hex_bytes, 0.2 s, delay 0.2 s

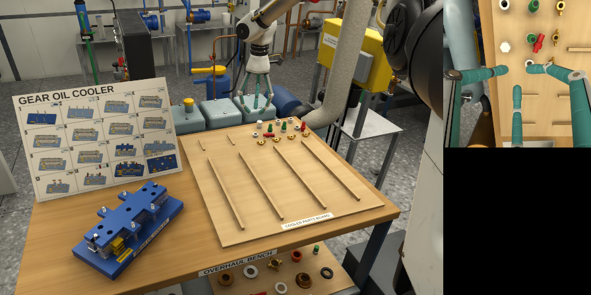R 124 525 1019, 0 100 -1, -20 -1 -98, 33, tips 0 -23 199, 20 12 200, -20 12 200. Base. Camera 1483, 0 56 83, 100 -1 0

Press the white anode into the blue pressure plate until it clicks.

80A7DF8A87FA80780ECE3800800800800800800800800800800800800
